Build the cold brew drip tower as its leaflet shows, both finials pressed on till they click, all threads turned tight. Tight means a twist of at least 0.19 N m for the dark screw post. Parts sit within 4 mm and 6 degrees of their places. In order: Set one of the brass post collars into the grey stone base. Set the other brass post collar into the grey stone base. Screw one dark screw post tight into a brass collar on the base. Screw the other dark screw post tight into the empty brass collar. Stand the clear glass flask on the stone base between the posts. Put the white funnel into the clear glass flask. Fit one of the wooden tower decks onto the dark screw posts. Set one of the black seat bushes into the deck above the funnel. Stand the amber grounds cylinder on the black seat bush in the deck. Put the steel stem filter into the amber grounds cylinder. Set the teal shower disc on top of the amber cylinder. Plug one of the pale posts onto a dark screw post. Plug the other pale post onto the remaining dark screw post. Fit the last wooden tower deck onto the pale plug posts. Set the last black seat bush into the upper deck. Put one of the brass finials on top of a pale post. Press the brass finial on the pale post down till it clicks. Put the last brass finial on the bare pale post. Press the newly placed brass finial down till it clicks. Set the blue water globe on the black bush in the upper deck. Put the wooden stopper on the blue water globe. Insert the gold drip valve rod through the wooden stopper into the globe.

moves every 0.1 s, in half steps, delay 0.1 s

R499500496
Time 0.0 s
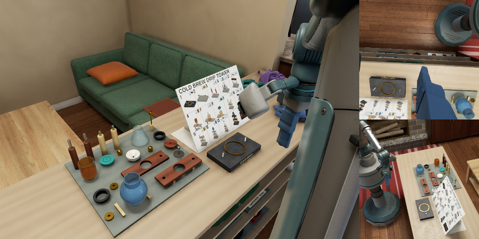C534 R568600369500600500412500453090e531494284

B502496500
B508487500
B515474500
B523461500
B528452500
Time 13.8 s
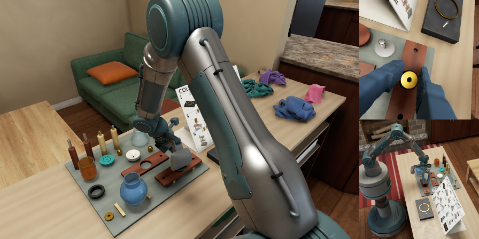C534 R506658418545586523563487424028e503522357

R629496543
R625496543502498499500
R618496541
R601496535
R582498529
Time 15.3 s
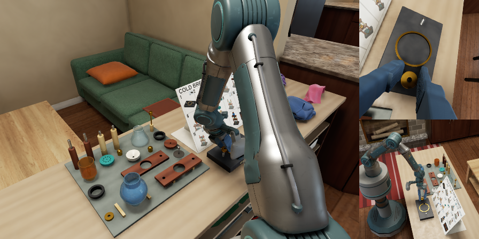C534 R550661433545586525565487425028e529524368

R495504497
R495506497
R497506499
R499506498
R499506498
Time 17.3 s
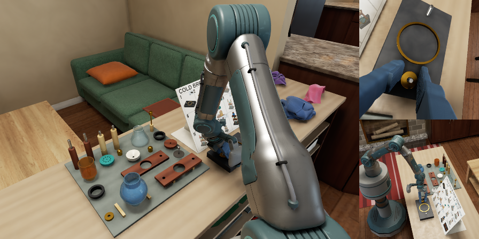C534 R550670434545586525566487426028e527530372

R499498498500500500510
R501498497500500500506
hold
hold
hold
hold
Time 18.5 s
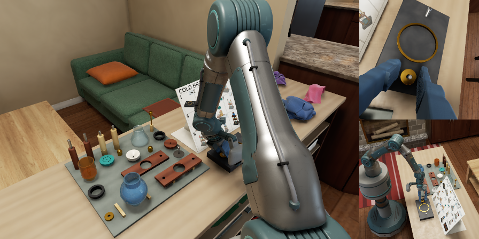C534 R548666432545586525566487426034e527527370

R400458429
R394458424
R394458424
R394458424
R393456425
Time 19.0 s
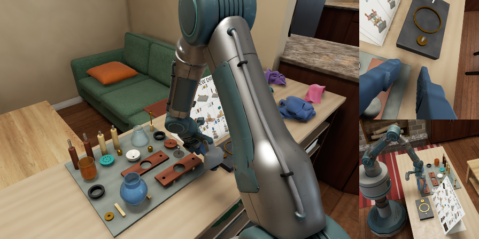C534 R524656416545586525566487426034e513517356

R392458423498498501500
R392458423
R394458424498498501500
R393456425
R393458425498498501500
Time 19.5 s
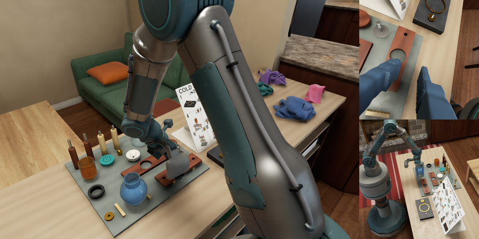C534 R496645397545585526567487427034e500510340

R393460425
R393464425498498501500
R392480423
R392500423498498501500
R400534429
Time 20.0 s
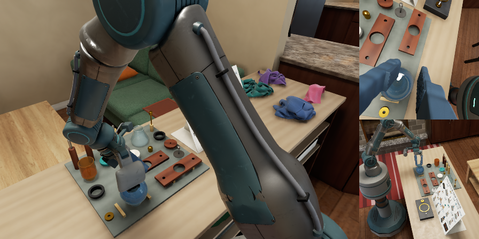C534 R468637379545585526568486428034e490509326

R412564440
R436594455
R457608470
R478606484
R491590492
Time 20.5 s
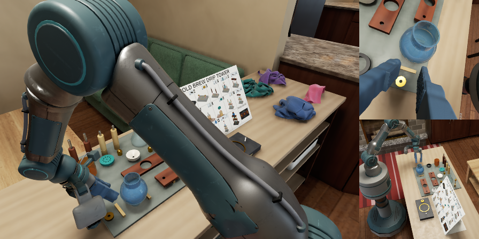C534 R449651366546585526568485428034e471523323

R499566498
R501546497
R502522499
R502506499
hold
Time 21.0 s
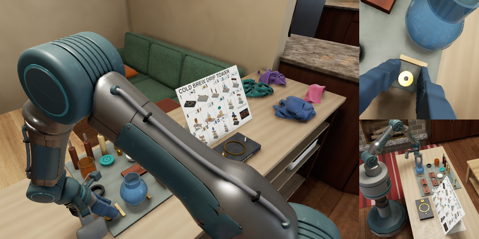C534 R447670364545585526568486428034e464534326

hold
hold
R503508501
R503518501501500502500
R503524501
R502518499
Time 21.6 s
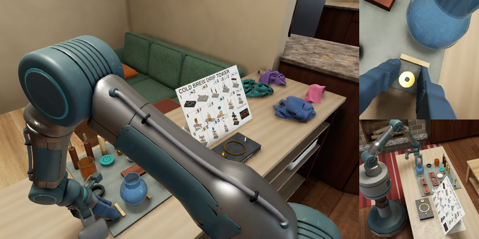C534 R447673365544586526569486428034e463535326

R502510499
R502504499500500500489
R501502502
hold
R503502501
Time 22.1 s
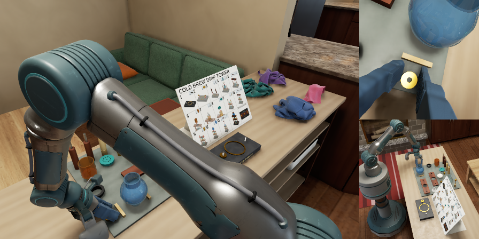C534 R446675365544586526569487428027e462537327

hold
hold
R502502499500500500507
hold
R504504499
R506506498
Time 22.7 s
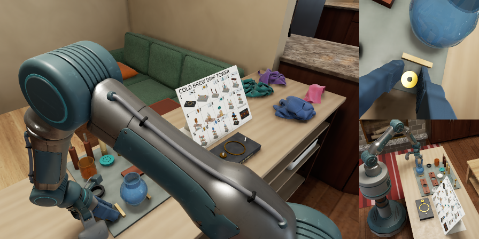C534 R446675365545586526568486428030e462537327

hold
R504508499497500499491
R503506501497500499500
hold
R503506501
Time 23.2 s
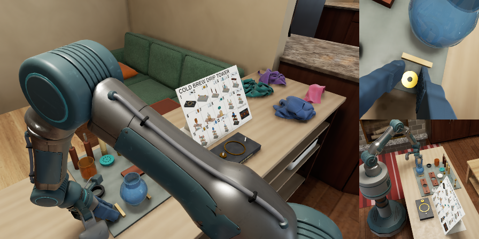C534 R446675365544586526569487429026e462537327

hold
R503506501500500500494
hold
hold
R503484501
R504456501
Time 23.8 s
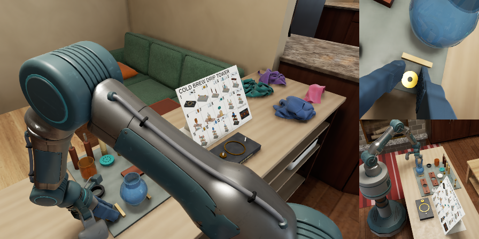C534 R446675365545586525569485429026e462537327

R507414502
R512386505
R525372513
R539376525
R559390542
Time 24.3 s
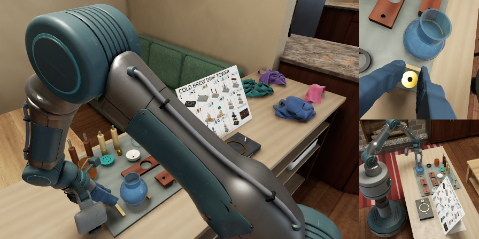C534 R448654367544586526569486429026e472522324

R579412557
R597442568
R606470576
R611496578502502499500
R611514578
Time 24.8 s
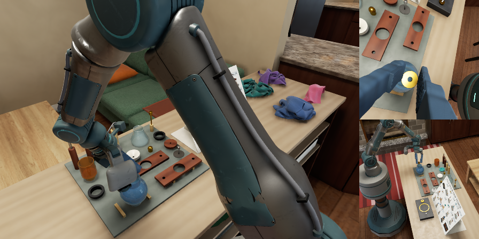C534 R469635381544586525569486429026e492508327

R611524578
R609528579501502497500
R609528579
R608528577
R610528577
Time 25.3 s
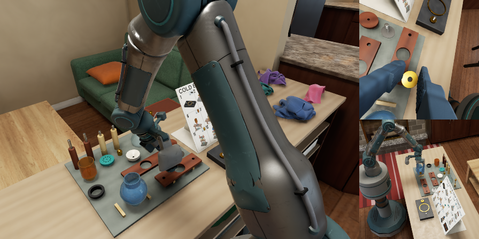C534 R496641401545586524567486427026e503509339

R608528577502502499500
R609528579
R609526579
R609524579
R607524580502502499500
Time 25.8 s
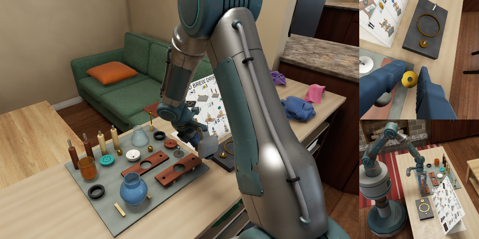C534 R524648421545586524566486427026e516514354

R607524580
R607522580
R609520579
R609518579502500499500
R604516578
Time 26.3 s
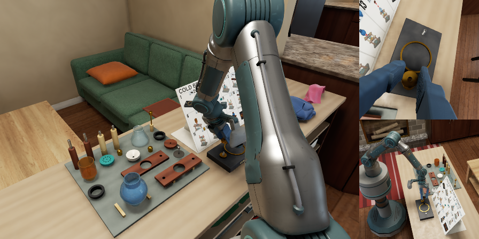C534 R552654440545586523566486426026e531522367

R599514576
R585512563
R568512550
R539518532
R517524515
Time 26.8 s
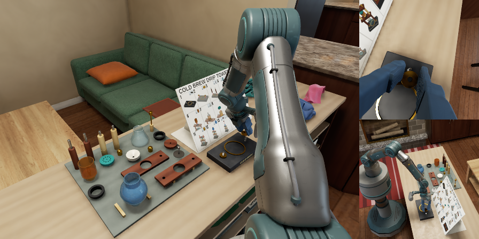C534 R576658457545586523565486426026e544533376

R503518503
hold
hold
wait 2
R497498497
hold
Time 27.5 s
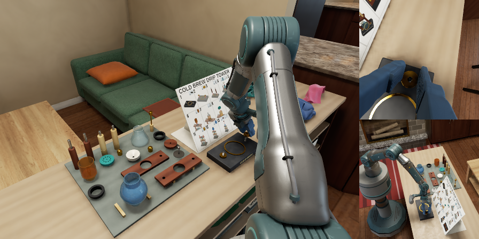C534 R579662460545586524566486426026e545536378

hold
hold
R497498497
R497504497
R497508497
R499508496
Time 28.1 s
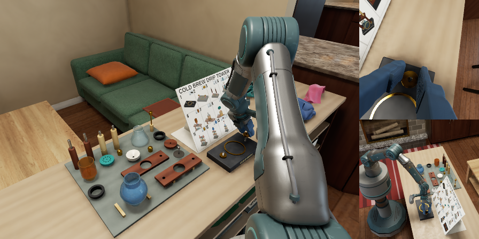C534 R578662459545586524566486426026e545537378

R499508498
R501508497
R499510498
R499508498
R499508496
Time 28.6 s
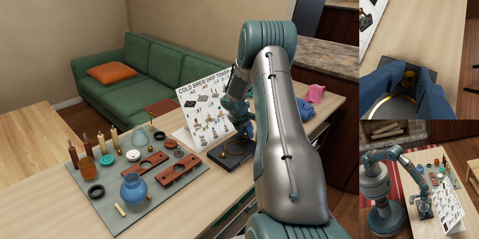C534 R578665459545586524566486426026e545539379

R499508496
R499510496
R499508498
R499508498
R499508498
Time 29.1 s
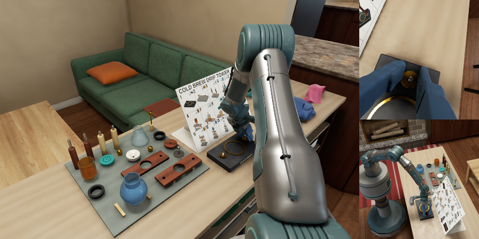C534 R578669459545586524565486426026e545541380

R499506496
R499502496
hold
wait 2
R499498496501500502510
R499498496501500502508
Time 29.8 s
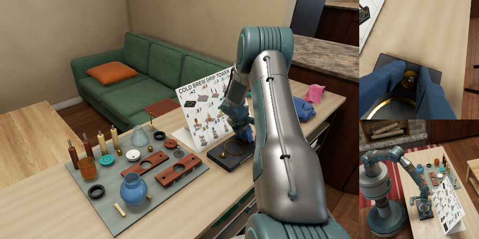C534 R578670459545586524566486426026e545542381

hold
R499500498
hold
hold
R501496497499500498500
R501492496
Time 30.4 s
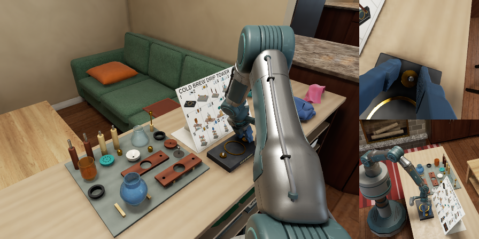C534 R578670459544586524566487426034e546541381

R496476495
R482460491500500500508
R449456478
R415466464
R389472453497502503500
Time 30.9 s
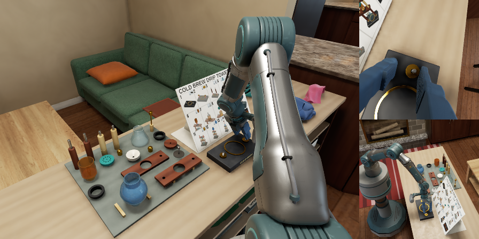C534 R572663457545586524566486426042e543536378

R380474452496502508500
R379476450495500510500
R379476448495500510500
R377476449495500510500
R376476451493502511500
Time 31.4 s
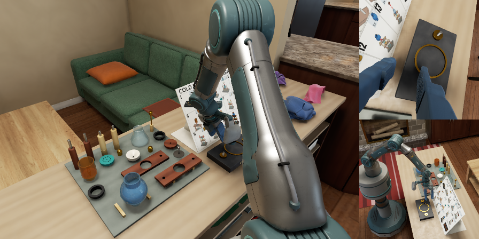C534 R542657445540589521566488426042e528527371

R374476454492502513500
R374474458492500515500
R372476459492500515500
R371476463492500515500
R368476468492500515500
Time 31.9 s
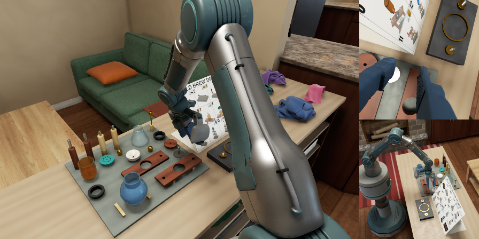C534 R509652435530594516567491426042e515522363

R368474472492500515500
R368474474492500515500
R368474479492500515500
R367476483492498515500
R368476487492498515500
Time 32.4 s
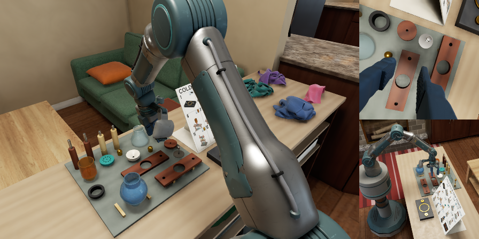C534 R476646429519598510568494426042e503523358

R367476491492500515500
R368474493494500514500
R367474496494498514500
R367474496493498513500
R369474497493500513500
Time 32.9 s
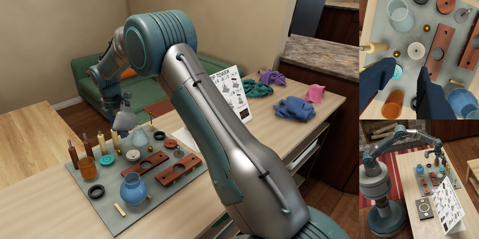C534 R445640428510599505569497427042e490531357

R372478498495500512500
R380486498497500509500
R394502498499498509500
R426530498498498507500
R458552501
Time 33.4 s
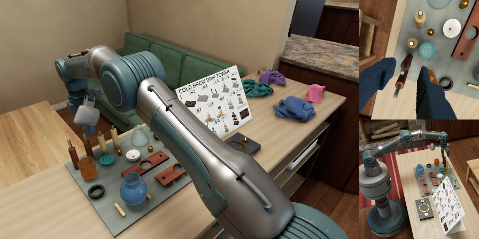C534 R411637428502600501569499428042e476551359

R486556502
R496540501
R504518499
hold
R504498499
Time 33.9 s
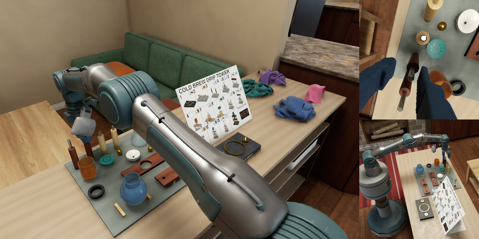C534 R408648428501600500569499428042e472562361

hold
R504500499
R506512498
R508528498501502502500
R506542498
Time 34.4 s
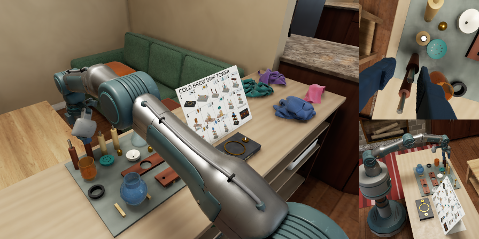C534 R408650428500600500569500428042e472563361

R504544499
R503540497
R504528499501500502474
R502514499
R501502502
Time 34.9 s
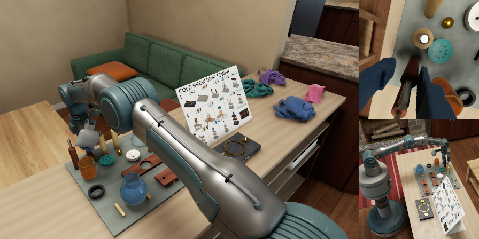C534 R408660428499600500569501427042e472566362

R500498500
R502496499
hold
hold
hold
R502496499500500500490
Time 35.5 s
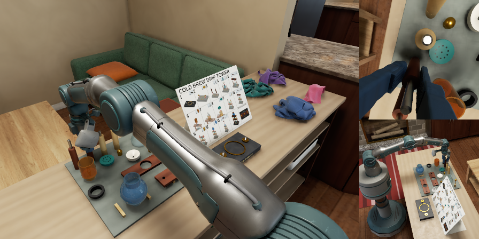C534 R408660429499600500569500427023e472568362

R504484499
R504464499
R511438496
R524416497
R553418494
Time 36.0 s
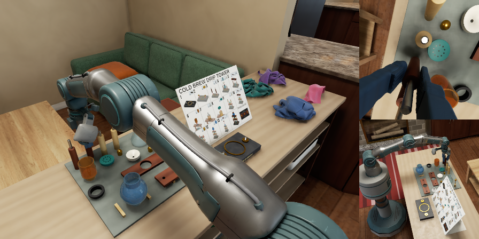C534 R408652429500600500569501428023e472564362

R589440491
R618468488
R630482486498498501500
R632490488497494499500
R633492490499490498500
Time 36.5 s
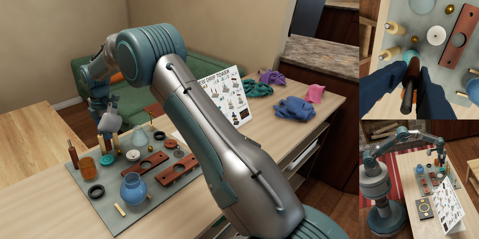C534 R433642426498600500570501428023e486537358

R634494493499486498500
R635492497499482498500
R635492502499480498500
R631492505499478498500
R630492507499476498500
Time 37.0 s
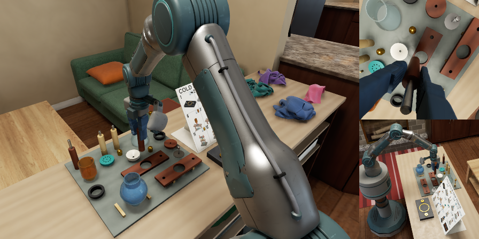C534 R467640425498600500579501439023e504521356

R631492509499476498500
R631492511500476500500
R632492513500478500500
R631492516499478498500
R631492516499480498500
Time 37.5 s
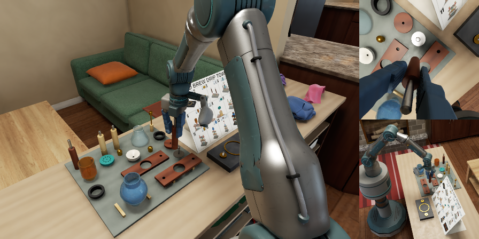C534 R500639427498600499590502457023e520514356

R629492516499482498500
R629492516499486498500
R626492515501490497500
R622492514
R604504511
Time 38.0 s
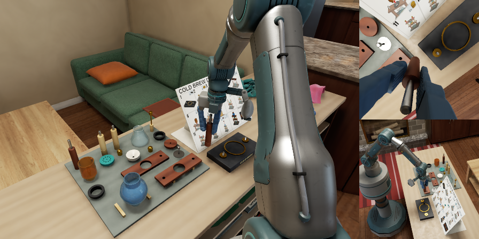C534 R533638431498600498595501470023e536513358

R576524510
R544538505
R518536503
R504526499
hold
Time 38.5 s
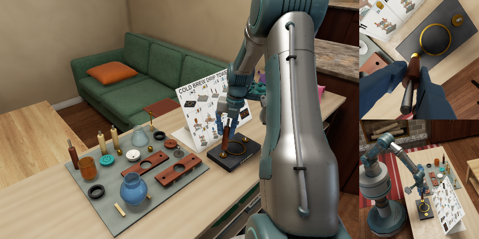C534 R547645433499600498595501469023e544516362

hold
R499496496
hold
R499500496
R499504496
R501506496
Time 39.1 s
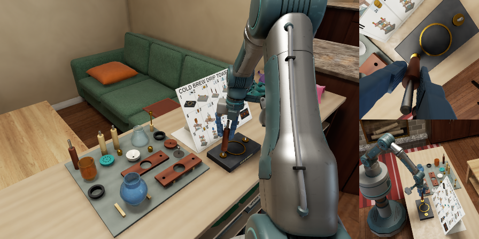C534 R547646433499600499595501469023e544517362

R501508497
R499508498
R499508498
R499506496
R499506496
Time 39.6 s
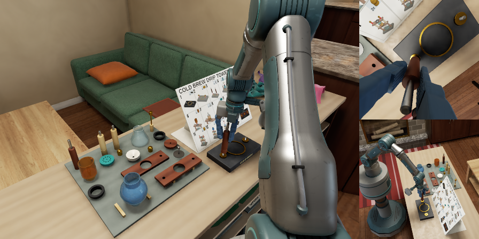C534 R548649433499600499595501469023e545518364

R499506496
R499508498
R499508498
R499508498
R499504498
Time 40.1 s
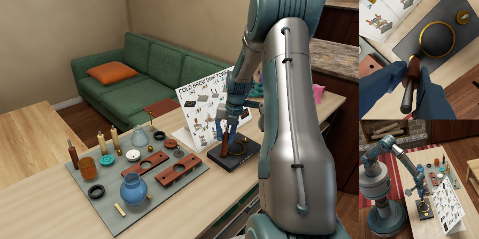C534 R548652433499600498595501469023e545520365

R499496498
hold
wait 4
R499496496502536499504
R498496492501574497500
R496496489501602497500
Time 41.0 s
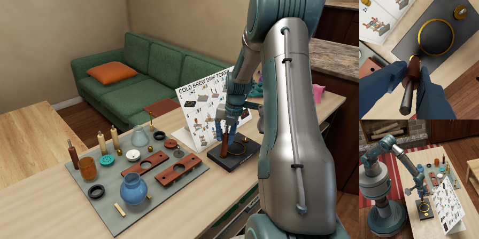C534 R547652432499600499589500455023e544520365

R494496489501614497500
R491498490499620498500
R491498492500622500500
R490498495498622501500
R489498497498622501500
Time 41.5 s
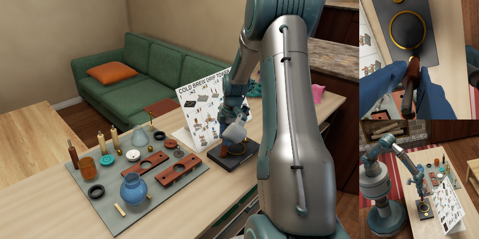C534 R545652431500600500509500400023e543518364

R489498499499624503500
R490498501501624502500
R492498502501622502500
R493498504501622502500
R495498506501622502500
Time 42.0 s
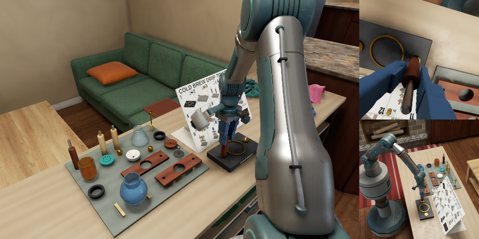C534 R542652432500600500417500444023e541519364

R498498507501622502500
R500498506501622502500
R502498506500624500500
R504498505500624500500
R506498505500622500500
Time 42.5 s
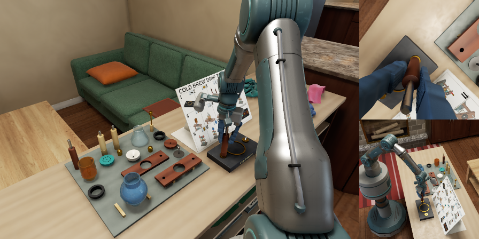C534 R542652435500600500407500536023e541520366

R509498503500622500500
R509498501500622500500
R510498499500622500500
R511498496500622500500
R511498494500624500500
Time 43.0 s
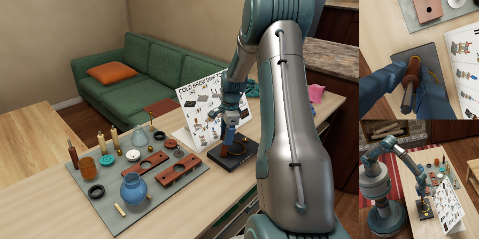C534 R545652437500600500498500600023e543521367

R510498493498622501500
R510498491498622501500
R507498489498618501500
R505498488498608501500
R503498489498592501500
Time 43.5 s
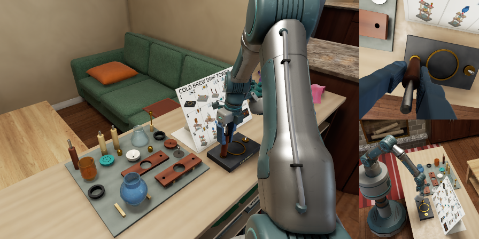C534 R547652435499600500587500550023e544521366

R501498491498558501500
hold
hold
hold
R499498498500500500510
hold
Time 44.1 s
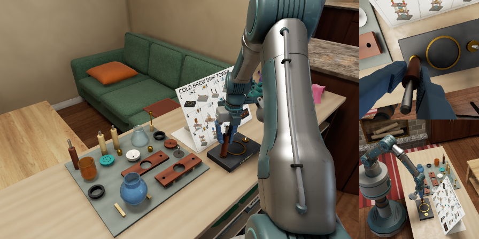C534 R548652434499600500598501518023e544520366

hold
hold
hold
hold
R499496498500480500500
R501496502500446500500
